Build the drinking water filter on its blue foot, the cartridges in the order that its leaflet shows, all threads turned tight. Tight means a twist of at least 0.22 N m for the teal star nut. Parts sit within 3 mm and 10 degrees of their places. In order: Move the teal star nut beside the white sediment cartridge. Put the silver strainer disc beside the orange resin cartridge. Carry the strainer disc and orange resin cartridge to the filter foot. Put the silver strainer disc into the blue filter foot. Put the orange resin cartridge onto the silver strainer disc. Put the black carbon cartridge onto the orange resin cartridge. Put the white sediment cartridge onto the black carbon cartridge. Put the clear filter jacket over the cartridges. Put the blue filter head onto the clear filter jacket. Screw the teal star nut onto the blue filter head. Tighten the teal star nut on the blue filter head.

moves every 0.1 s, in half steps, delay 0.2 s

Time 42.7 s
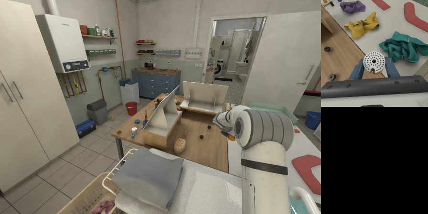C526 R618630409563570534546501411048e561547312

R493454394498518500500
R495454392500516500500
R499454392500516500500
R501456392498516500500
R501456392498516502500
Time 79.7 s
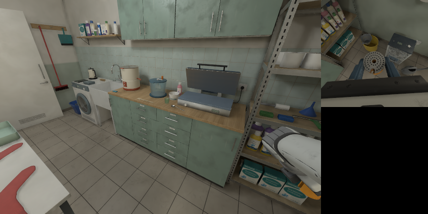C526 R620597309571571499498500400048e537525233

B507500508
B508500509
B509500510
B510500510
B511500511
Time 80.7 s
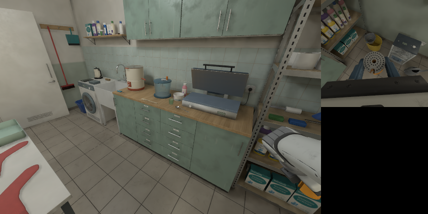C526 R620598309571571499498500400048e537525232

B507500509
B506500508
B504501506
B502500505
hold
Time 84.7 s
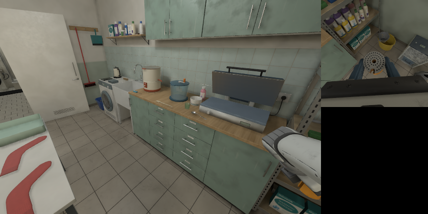C526 R620598309571571499498500400048e537525232

hold
B502500506
hold
hold
hold
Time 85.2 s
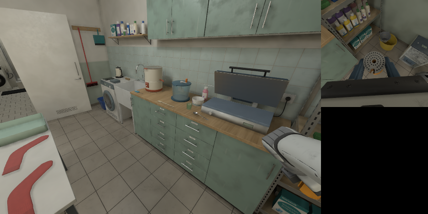C526 R620598309571571499498500400048e537525232

hold
B501500505
B502500505
B503500505
B503500506
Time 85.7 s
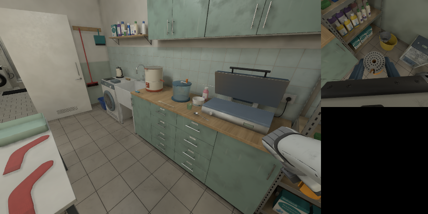C526 R620597309571571499498500400048e537525232

B503500506
B503500506
B503500507
B504500507
B505500507
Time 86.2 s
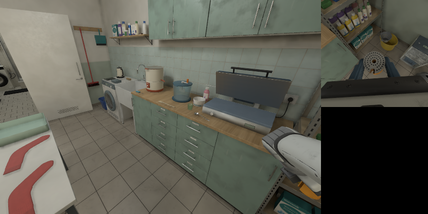C526 R620598309571571499498500400048e537525232

B505500507
B505500508
B505500508
B506500509
B506500509
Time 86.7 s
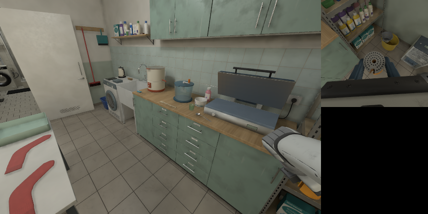C526 R620598309571571499498500400048e537525232

B506500509
B507500509
B507500509
B507500510
B508500510
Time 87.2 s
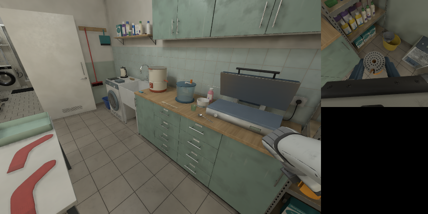C526 R620598309571571499498500400048e537525232

B509500511
B509500511
B509500511
B509500512
B509500512
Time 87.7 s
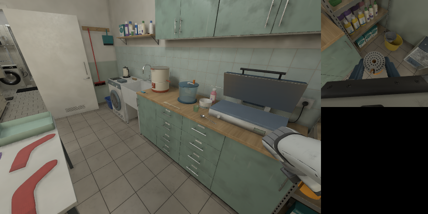C526 R620598309571571499498500400048e537525232

B510500512
B510500513
B510500513
B511500514
B511500514
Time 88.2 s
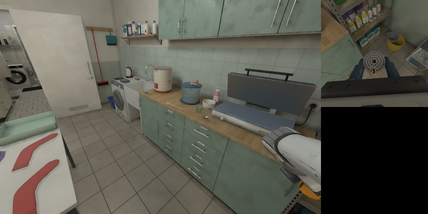C526 R620598309571571499498500400048e537525232

B511500515
B511500515
B512500515
B513500515
B513500516
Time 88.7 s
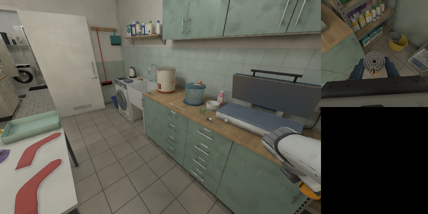C526 R620598309571571499498500400048e537525232

B513500516
B513500517
B513501517
B513501518
B514501518
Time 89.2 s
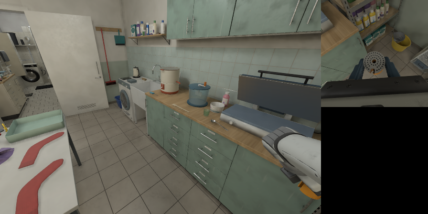C526 R620598309571571499498500400048e537525232

B514501518
B514501517
B514501517
B515501517
B515501517
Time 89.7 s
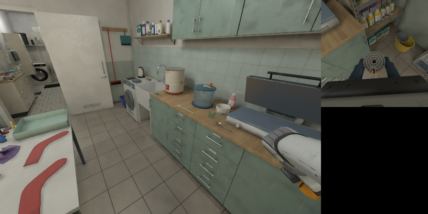C526 R620598309571571499498500400048e537525232

B515501518
B515501517
B516501517
B516501517
B516501517
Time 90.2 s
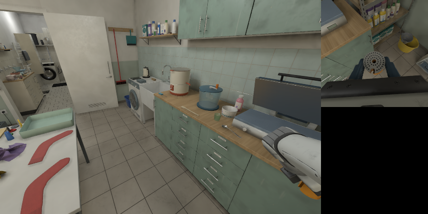C526 R620598309571571499498500400048e537525231

B516501517
B516501517
B516501517
B517501517
B517501516
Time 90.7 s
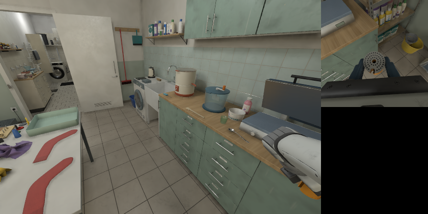C526 R620598309571571499498500400048e537525231

B517501516
B518501517
B518501516
B518501516
B517501516
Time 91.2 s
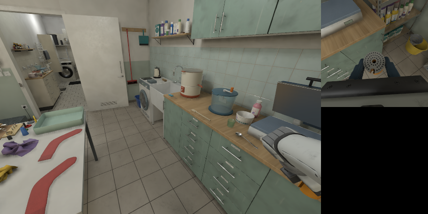C526 R620598309571571499498500400048e537525231

B517501516
B518501516
B518501516
B518501515
B518501515
